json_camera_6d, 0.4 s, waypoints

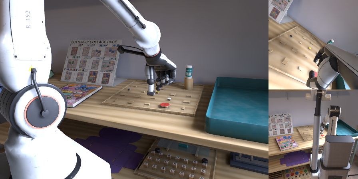R 95 17 875, 5 95 32, 46 -30 83, 24, tips 23 35 155, 24 99 157, 9 62 106, -14 57 94, -30 56 84. Base. Camera 353, -4 -95 -31
{"arm": {"position": [0.095, 0.017, 0.875], "rotation": [-0.886, -0.106, 0.452, 0.462, -0.301, 0.834], "gripper": 0.024, "thumb": [0.023, 0.035, 0.155], "index": [0.024, 0.099, 0.157], "middle": [0.009, 0.062, 0.106], "ring": [-0.014, 0.057, 0.094], "little": [-0.030, 0.056, 0.084]}, "base": [0.000, 0.000, 0.000]}

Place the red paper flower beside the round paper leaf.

{"arm": {"position": [0.134, 0.031, 0.851], "rotation": [-0.916, -0.081, 0.393, 0.398, -0.303, 0.866], "gripper": 0.024, "thumb": [0.023, 0.034, 0.155], "index": [0.024, 0.099, 0.157], "middle": [0.009, 0.062, 0.105], "ring": [-0.014, 0.058, 0.093], "little": [-0.030, 0.056, 0.084]}, "base": [0.000, 0.000, 0.000]}
